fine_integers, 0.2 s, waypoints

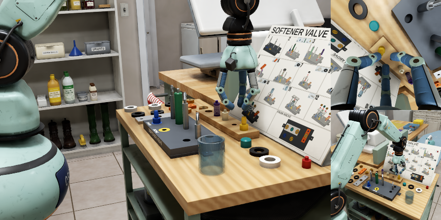R 518 0 89, -1 0 -100, -45 89 1, 23, tips 0 -20 147, 17 10 146, -17 9 147. Base. Camera 174 -890 340, 16 95 -26, 98 -19 -5
51831,-42,8907,7213,-30507,-86,2301,0,-1977,14667,1690,963,14614,-1693,926,14661,0,0,0

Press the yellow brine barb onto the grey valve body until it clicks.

52801,-661,8239,7232,-30577,-19,2352,0,-2024,14673,1696,976,14626,-1699,940,14658,-18,5,-1
